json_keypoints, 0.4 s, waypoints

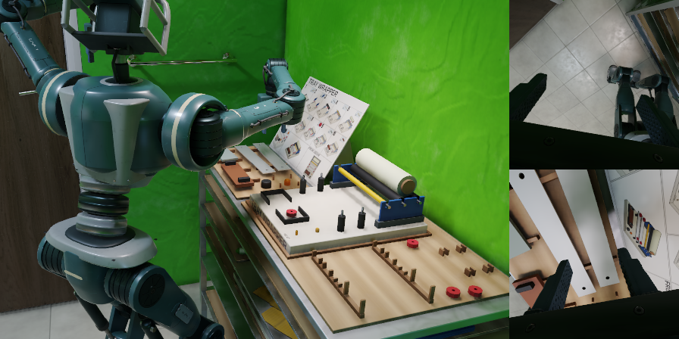R 594 -119 125, -1 0 -100, 70 -71 0, 56. L 357 412 328, 0 0 -100, 0 -100 0, 110. Base. Camera -857 -905 640, 80 47 -37, 52 -86 3
{"right": {"points": [595.1, -118.5, 245.1, 567.5, -91.4, 125.2, 621.2, -145.8, 125.0]}, "left": {"points": [356.6, 412.1, 447.6, 356.7, 347.1, 327.5, 356.7, 477.1, 327.6]}, "base": [0.0, 0.0, 0.000]}

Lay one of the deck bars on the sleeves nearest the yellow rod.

{"right": {"points": [605.5, -102.5, 243.6, 577.1, -77.5, 123.4, 634.9, -127.6, 123.7]}, "left": {"points": [356.3, 412.1, 447.8, 356.4, 347.0, 327.8, 356.4, 477.0, 327.8]}, "base": [-0.1, -0.2, 0.000]}
